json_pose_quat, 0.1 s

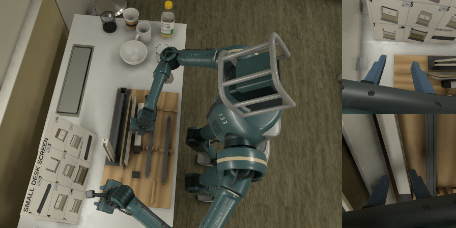R 453 -5 61, 20 -1 -98, -98 -4 -20, 42. L 549 338 253, 52 -10 -85, -19 -98 1, 50. Base. Camera 317 510 1443, -1 -41 -91, -100 -8 4
{"right": {"position": [0.453, -0.005, 0.061], "rotation": [0.068, -0.716, 0.690, -0.074], "gripper": 0.042}, "left": {"position": [0.549, 0.338, 0.253], "rotation": [0.028, 0.958, -0.091, 0.272], "gripper": 0.050}, "base": [0.000, 0.000, 0.000]}

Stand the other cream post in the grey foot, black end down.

{"right": {"position": [0.453, -0.031, 0.056], "rotation": [0.068, -0.716, 0.691, -0.070]}, "left": {"position": [0.549, 0.339, 0.253]}}
